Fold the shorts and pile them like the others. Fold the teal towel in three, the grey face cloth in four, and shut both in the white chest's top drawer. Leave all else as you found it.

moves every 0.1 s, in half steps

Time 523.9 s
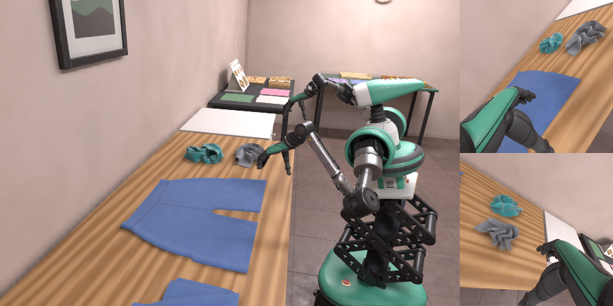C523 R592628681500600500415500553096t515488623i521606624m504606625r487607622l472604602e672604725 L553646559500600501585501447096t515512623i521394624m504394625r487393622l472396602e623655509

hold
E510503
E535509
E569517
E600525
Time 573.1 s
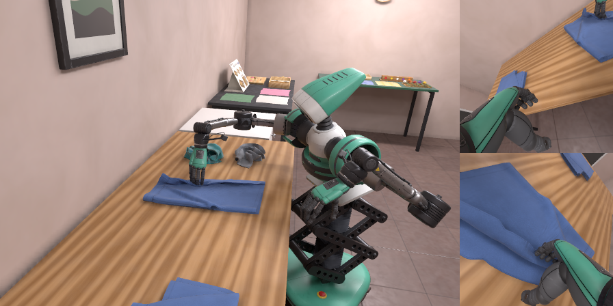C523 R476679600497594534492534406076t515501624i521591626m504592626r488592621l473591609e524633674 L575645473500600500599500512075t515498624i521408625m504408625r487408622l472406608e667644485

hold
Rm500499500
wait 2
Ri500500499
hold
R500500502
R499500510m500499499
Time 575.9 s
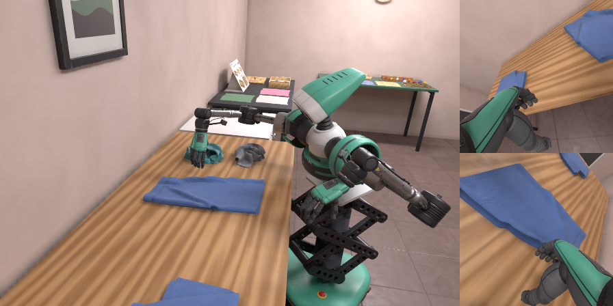C523 R475668624497594535492534406076t515501624i521592626m504592626r488592621l473591608e531631690 L575645473500600500599500512075t515498624i521408625m504408625r487408622l472406608e667644485

R499474504
R500482502
R500492500
hold
hold
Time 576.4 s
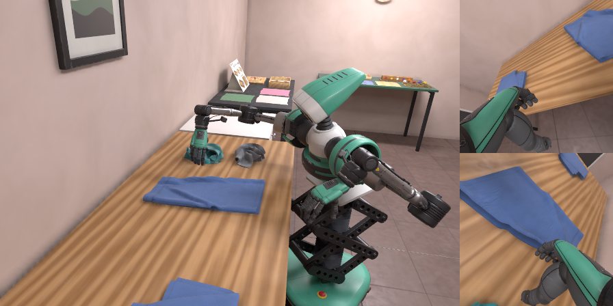C523 R475665625498594535492534406076t515501624i521592626m504592626r488592621l473591608e531630689 L575645473500600500599500512075t515498624i521408625m504408625r487408622l472406608e667644485

hold
R501498480492494499500t500506500i500497499m500495499r500495500l500495501
R500496460486486498500i500491499l500495501e490500484
R498496445480482497500t500506500i500491500m500495500r500495500l499497500e487500478
R496494441478480497500t499505500m500495500r500495500l499501499
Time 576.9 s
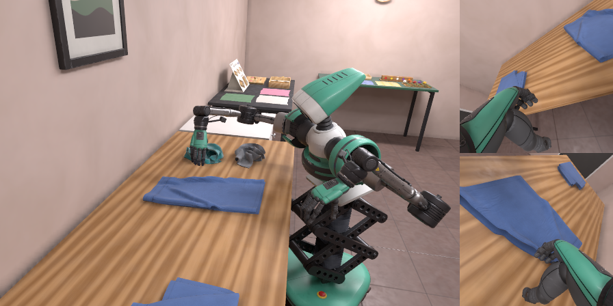C523 R475665618496596527499527404064t516507624i521584625m504587625r488587621l474583611e529630687 L575645473500600500599500512075t515498624i521408625m504408625r487408622l472406608e667645485

R497492437476478499500t499501500i500499500m500500501l499502498
R497494435476478499500t500509500i500496500m500498500
R495496435476478499500t500502500i501500500m500498500l499505498
R496496433474478498500t500506500i500497500l500501499
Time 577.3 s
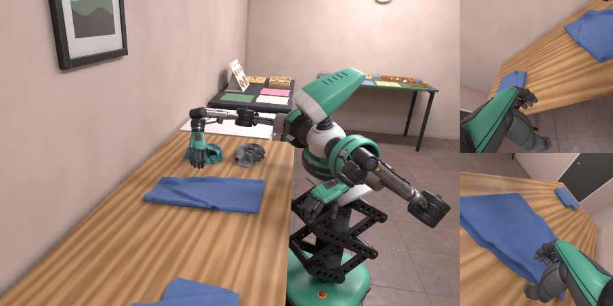C523 R474664606495599512513513402056t515512624i521581625m504585625r488583621l473584609e526632680 L575645473500600500599500512075t515498624i521408625m504408625r487408622l472406608e667644485

R497496435476478499500t500498500i500501500m500498500l500499500
R497494439476480497500i500501500
R496494443478482497500
R497496451482484497500e491506464
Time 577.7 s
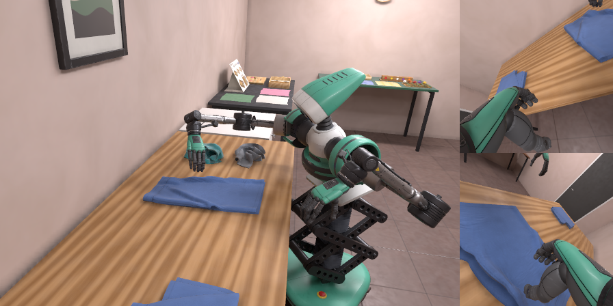C523 R473663591497600493529494404055t515512624i521582626m504582625r488583621l472585609e523635671 L575645473500600500599500512075t515498624i521408625m504408625r487408622l472406608e667644485

R498498469488490500500e495500479
hold
hold
hold
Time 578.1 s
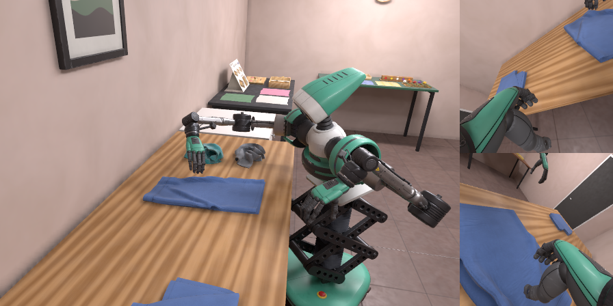C523 R473663587497599487533489406056t515511624i521582626m504582625r488583621l472585609e523635669 L575645473500600500599500512075t515498624i521408625m504408625r487408622l472406608e667644485

hold
B500502498
B500509490
B499519479
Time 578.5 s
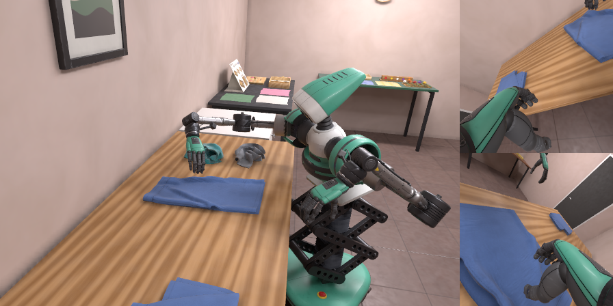C523 R473663587497599487532489406056t515511624i521582626m504582625r488583621l472585609e523635669 L574645472500600500599500511075t515498624i521408625m504408625r487408622l472406608e667644484

B499530467
B498540457
B499548448
B499554441
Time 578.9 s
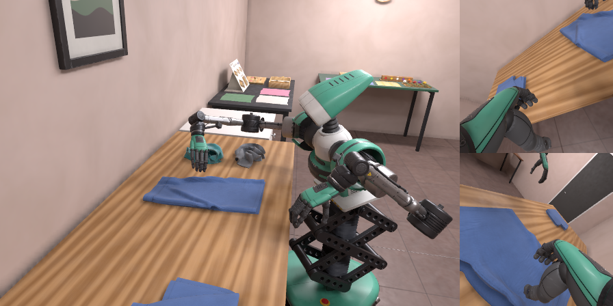C523 R477663592496599488521489403056t515511624i521582626m504582625r488583621l472585609e536635667 L564645466500600500600500500075t515498624i521408625m504408625r487408622l472406608e658644467

B500559436
B500562432
B500563431
B500561432
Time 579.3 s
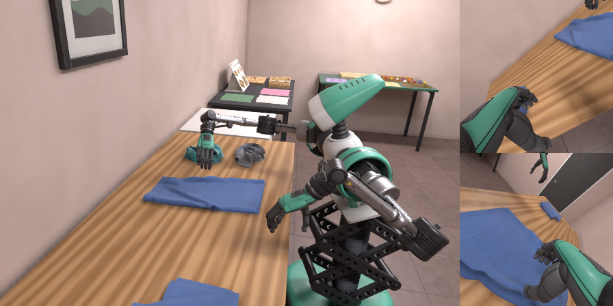C523 R484663598493599489503489401056t515511624i521582626m504582625r488583621l472585609e556635661 L547645458500600500598500482075t515498624i521408625m504408625r487408622l472406608e639644442

B499558436
B499554441
B499547448
B499539456
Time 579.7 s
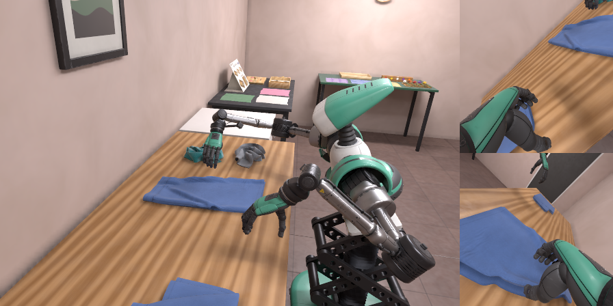C523 R491663602492599490486489402056t515511624i521582626m504582625r488583621l472585609e574635652 L530645454500600500594500465075t515498624i521408625m504408625r487408622l472406608e618644422

B499530467
B499520478
B500509490
hold
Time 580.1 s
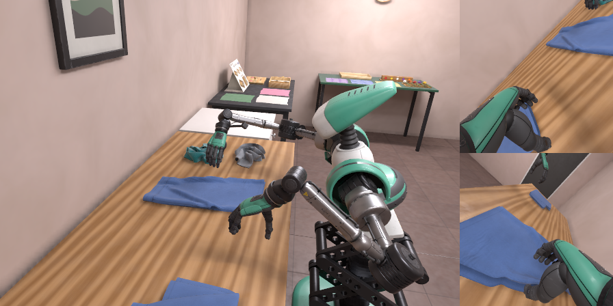C523 R494663603491599491479489403056t515511624i521582626m504582625r488583621l472585609e580635648 L523645453500600500591500459075t515498624i521408625m504408625r487408622l472406608e608644416

hold
hold
hold
hold
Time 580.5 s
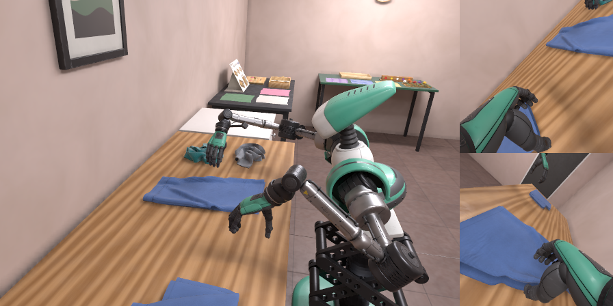C523 R495663604491599491479489403056t515511624i521582626m504582625r488583621l472585609e580635648 L523645453500600500591500459075t515498624i521408625m504408625r487408622l472406608e608644416

hold
hold
E501500
E513494
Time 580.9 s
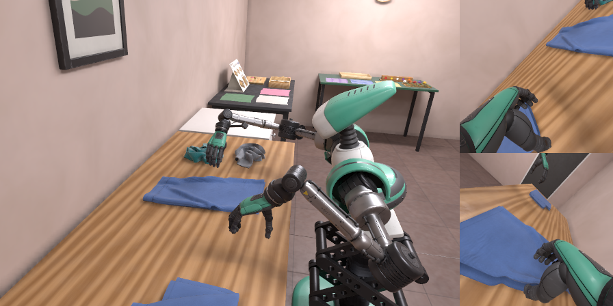C523 R494663604491599491479489403056t515511624i521582626m504582625r488583621l472585609e580635648 L523645453500600500591500459075t515498624i521408625m504408625r487408622l472406608e608644416

E533484
E549476
E546477
hold
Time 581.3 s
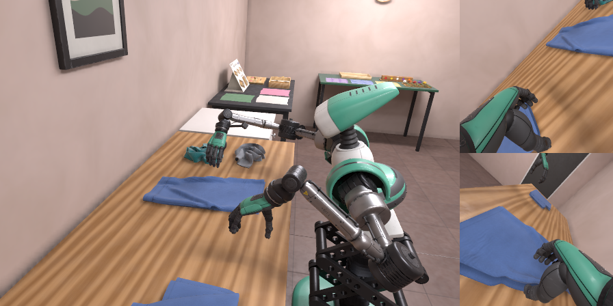C523 R494663604491599491479489403056t515511624i521582626m504582625r488583621l472585609e580635648 L523645453500600500591500459075t515498624i521408625m504408625r487408622l472406608e608644416

hold
hold
hold
hold
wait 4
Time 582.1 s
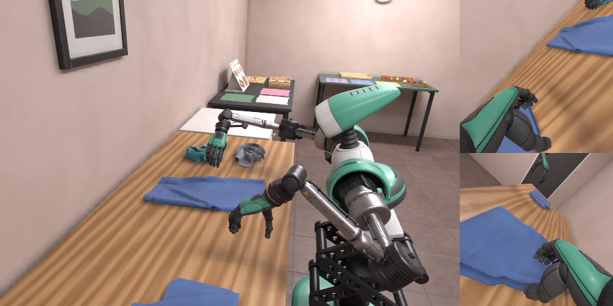C523 R494663604491599491479489403056t515511624i521582626m504582625r488583621l472585609e580635648 L523645453500600500591500459075t515498624i521408625m504408625r487408622l472406608e608644416

L500500500502502502500
L498500502504504501500
L498498502509506502500e495514503
L497498505509510502500
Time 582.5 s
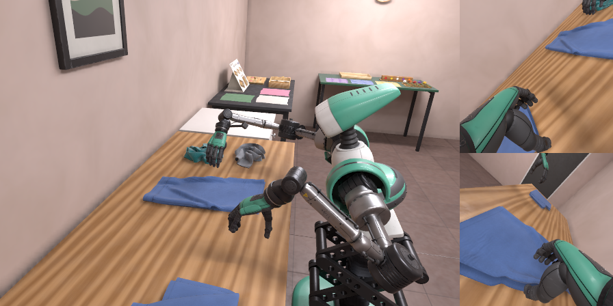C523 R495663604491599491479489403056t515511624i521582626m504582625r488583621l472585609e580635648 L522645454498600504590503456075t515498624i521408625m504408625r487408622l472406608e608645416

L495498505511512504500e491520504
L493498508513512503500e489522504
L494498510515514505500e487530507
L493496514516518507500e486532509
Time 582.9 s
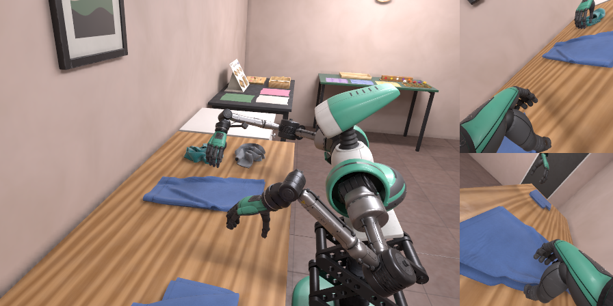C523 R494663604491599491479489403056t515511624i521582626m504582625r488583621l472585609e580635648 L521645456496599513585510448075t515498624i521408625m504408625r487408622l472406608e606650417

L489494517518520508500e482530510
L488492521521520510500e478530511
L485492524521522512500e474532512
L482486529521526514500e468534515
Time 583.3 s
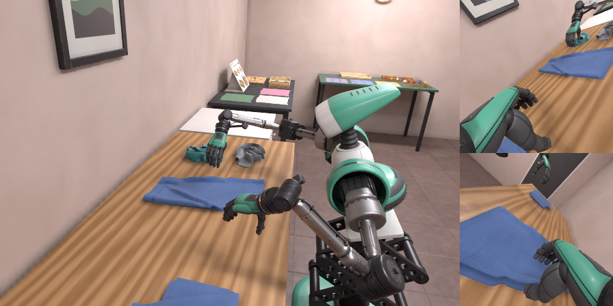C523 R494663604491599491479489403056t515511624i521582626m504582625r488583621l472585609e580635648 L518643461492596527575524438075t515498624i521408625m504408625r487408622l472406608e602656419

L481480535522528516500e463530516
L482476541523530520500e459528519
L481474545523532520500e453528520
L480468549523534522500e448524523
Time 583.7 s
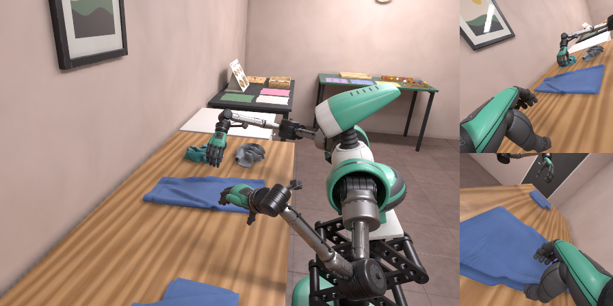C523 R495663604491599491479489403056t515511624i521582626m504582625r488583621l472585609e580635648 L514638470488589544556542429075t515498624i521408625m504408625r487408622l472406608e593662423

L480464551522534524500e444518526
L481456555522534526500e442512527
L480456560520532526500e439508529
L476462560519532522500e435506532
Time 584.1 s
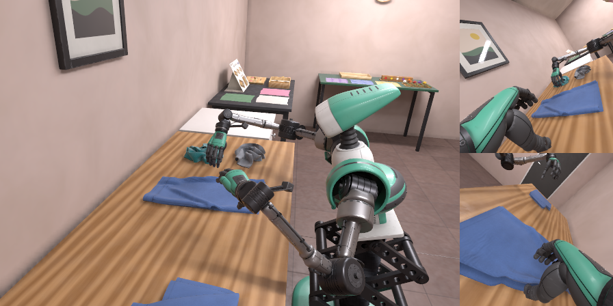C523 R495663604491599491479489403056t515511624i521582626m504582625r488583621l472585609e580635648 L510629481485580559530560426075t515498624i521408625m504408625r487408622l472406608e581664428

L466470562514530519500e432502537
L455488565512526516500e430500544
L444510573504524511500e429500552
L436534583497522505500e429496558
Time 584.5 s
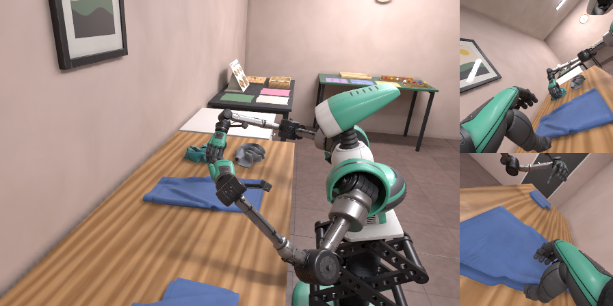C523 R494663604491599491479489403056t515511624i521582626m504582625r488583621l472585609e580635648 L500628495490575566510566426075t515498624i521408625m504408625r487408622l472406608e567664436

L434550594488520501500e429492562
L437560599481518498500
L446560600475516499500
L455558598472516502500e446474563
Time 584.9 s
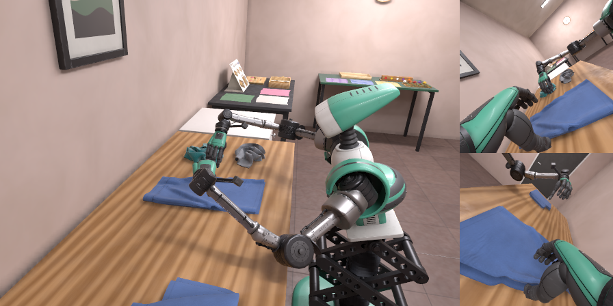C523 R494663604491599491479489403056t515511624i521582626m504582625r488583621l472585609e580635648 L488640515499583555500555417075t515498624i521408625m504408625r487408622l472406608e553661450

L466554591468516505500e451468558
L474548581468516505500e458464554
L479542572469514507500e464464551
L482534561469512509500e469464548
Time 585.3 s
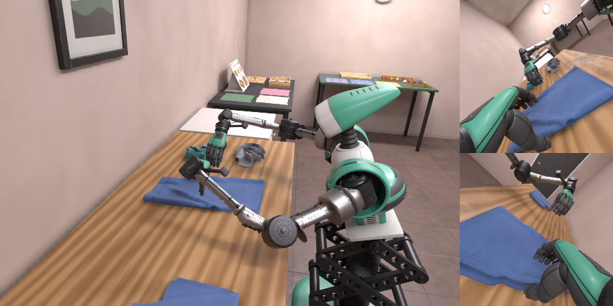C523 R494663604491599491479489403056t515511624i521582626m504582625r488583621l472585609e580635648 L483649529502592538489538408075t515498624i521408625m504408625r487408622l472406608e544654461

L486528550471510508500e474466542
L488522539473508508500e479468537
L490516529477508509500e484470530
L492512522481506508500e487476525
